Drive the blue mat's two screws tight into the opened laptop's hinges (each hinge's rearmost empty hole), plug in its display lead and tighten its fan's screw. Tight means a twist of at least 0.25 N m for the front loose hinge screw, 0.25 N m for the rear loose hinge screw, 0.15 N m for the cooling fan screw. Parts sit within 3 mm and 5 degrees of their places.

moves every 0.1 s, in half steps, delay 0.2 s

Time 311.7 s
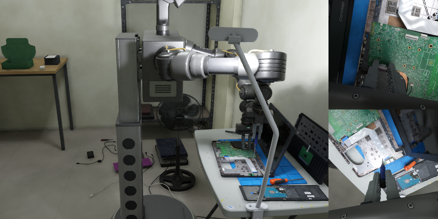C521 R603657562500600500596500474011e590563508 L608697612499598480400500501020e593594675

L500498500
L500496500
L500492500
hold
hold
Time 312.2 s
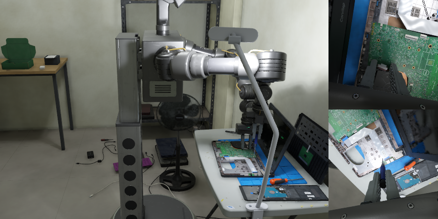C521 R603657562500600500596500474011e590563508 L608696612499598480400500501026e594593675

hold
L498500498510510497487
L498500498522518497474
L500500494530524496500
L502500496530522496500
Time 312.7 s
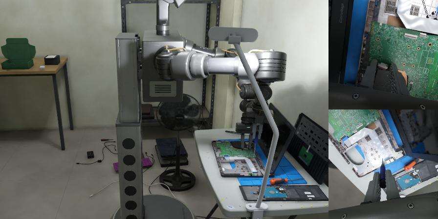C521 R603656562500600500596500474011e590563508 L608696612499599486400500507022e593592669

L500500496520514499500e487502449
L500502500508506500500
L500506504
L500506504
L500506500
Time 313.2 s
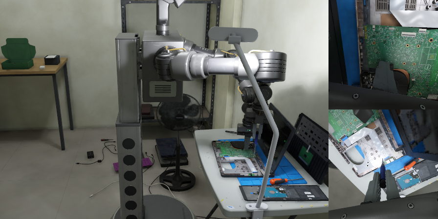C521 R603657562500600500596500474011e590563508 L608696611500600500402500518000e591592658

L500504498500498500500
L500502500500490500500
L500502502500482500500
L500502502500478500500
L500502502500478500500
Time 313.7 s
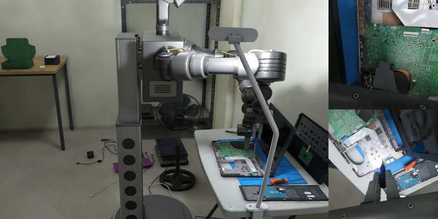C521 R603657562500600500596500474011e590563508 L608697611500600500401500512000e591593658

L500502502500482500500
L500502502500490500500
L500506502500496500500
L500510502
L500516502
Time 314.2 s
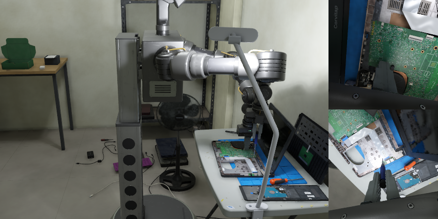C521 R603656562500600500596500474011e590563508 L608697611500600500400500500000e591594659

L498520502
L498526502
L498530502
hold
hold
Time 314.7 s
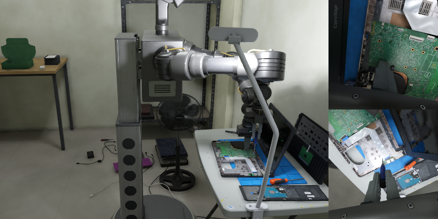C521 R602656562500600500596500474011e590563508 L608697611501600501400501500000e591594658

L498530502498500502500
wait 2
L498520502
L498508502
L498498502
L500488500
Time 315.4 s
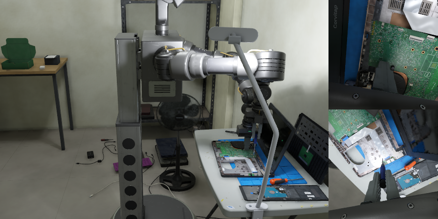C521 R603657562500600500596500474011e590563508 L608697611500600501400500500000e591594659

L500480492500502500500
L501476484
L501484486500502500500
L502494494
hold
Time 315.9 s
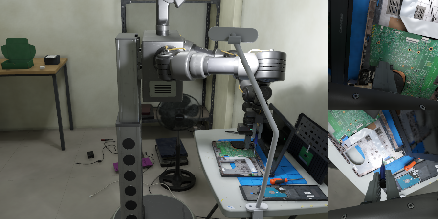C521 R603656562500600500596500474011e590563508 L609693609500600500400500501000e591592658

hold
hold
hold
R493498516502502500500 L500490500
R486494537504504500500 L500480502
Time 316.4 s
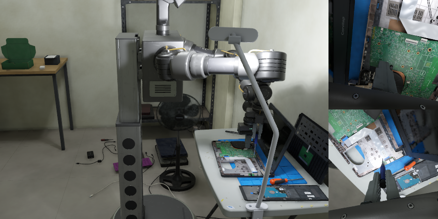C521 R603656562500600500596500474011e590563508 L609693609500600500400500501000e591592658

R480490563506506502500 L500462502
R479490579508508504500 L496454506498500500510
R483494589506508506500e526500565 L486460529498500500508
R489498589502508506500e527500579 L473476556500498500513
R496502590500508506500e527504586 L461486581e515482585
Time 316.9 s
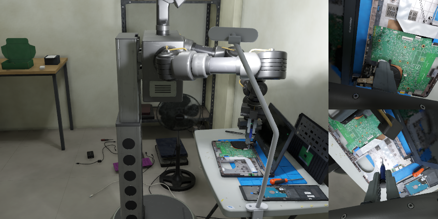C521 R599655577498600505595503468011e594563518 L608685611500600500400500501005e593586663

R502506590498506506500e523510589 L454486593500496500511
R507514588498504504500e520514591 L452484599500496500500
R511524583498502502500e514520593 L448488597500496502507
R515532581496502500500 L450488599500496502500
R519532577492500496500 L452486599500496502505
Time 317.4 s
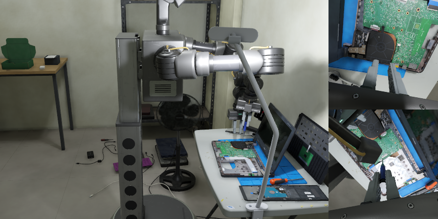C521 R599658599494600503593507464011e600566541 L596681634501600500400501498028e595582687

R520532569488498495500e499500610 L452488601502496502500
R518528557486498493500e491490611 L450486599502496500500
R512526533488498495500 L450486597500496500500
R505526512 L452486595500496500500
R502522498 L461490579
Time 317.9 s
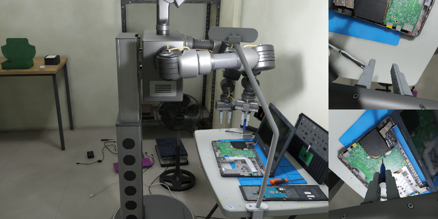C521 R604665615497600493593500464011e599567566 L584678659501600500400501494033e590579712

R500516496 L471492554
L484496529
hold
L500500502500498502500
hold
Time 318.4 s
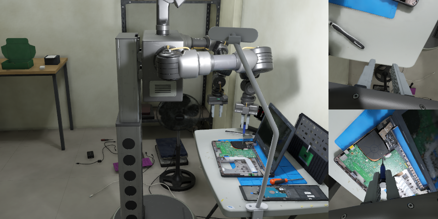C521 R604669615497600493594500465011e599570567 L577676672501600500400501493033e585578725

hold
hold
R499502486500454500500
R498504474500408500500
R499504476500382500500e500468494
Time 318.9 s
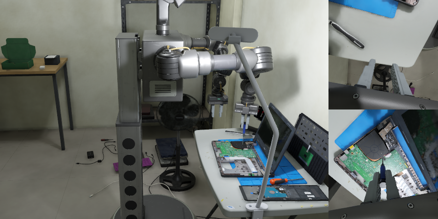C521 R604669614498600493596500474011e599569567 L577676672500600500400500492033e585578725

R499504490500382500500e496470508
R500502500500380500500e497470510 Le504494494
R500502502500382500500
R500502500500384500500e496472504
R500504500500382500500
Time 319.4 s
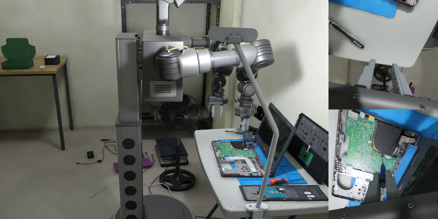C521 R604670611505600494572500569011e598562567 L577676672500600500400500492033e585577724

R500504502500382500500e501496490
R500502502500382500500e506514472
R500502500500384500500e506512470
R500504500500380500500e506514470
R498504500500382500500
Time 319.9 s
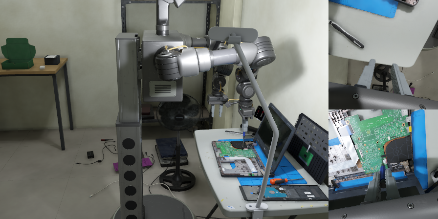C521 R604671612507600501478501598011e599561564 L577676672500600500400500492033e585577724

R498504500500382502500e503508480
R498502500500382500500
R498502500500382500500
R500502500500384500500e500498500
R498504500500382500500
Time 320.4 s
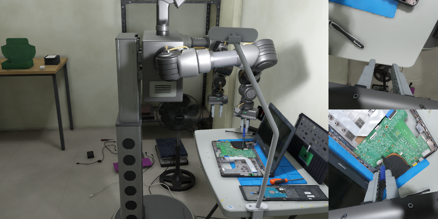C521 R603672612503600507405500532011e599561560 L577676671500600500400500492033e585577724

R498504500500382500500e502510496
R500502498500382500500
R500502498500382502500e500506504
R500502498500380500500
R498504500500382500500
